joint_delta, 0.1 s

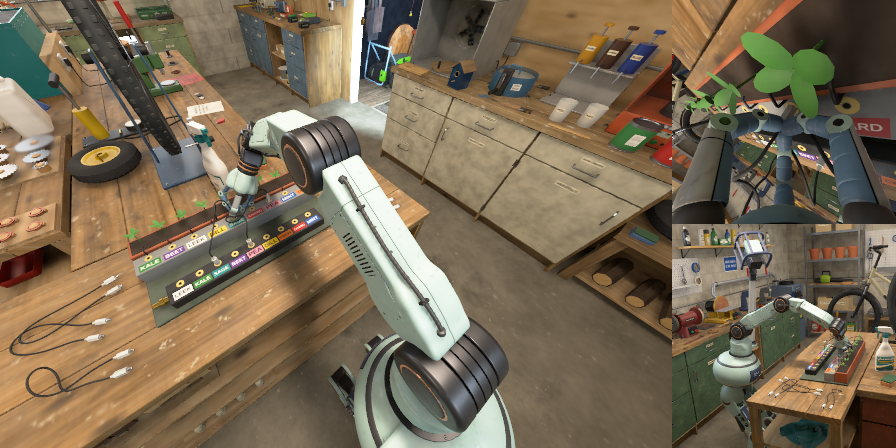R joints 0 47 62 -140 -69 -50, 622 145 969, -1 59 -80, -84 -44 -32, 0, tips 0 -9 134, 4 3 131, -9 6 134. Torso joints 266. Base. Camera 34 164 1510, 50 -37 -78, -60 -80 0

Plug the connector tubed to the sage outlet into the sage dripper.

R497507483491487512526t500482502i520510505m486508501 B500500500
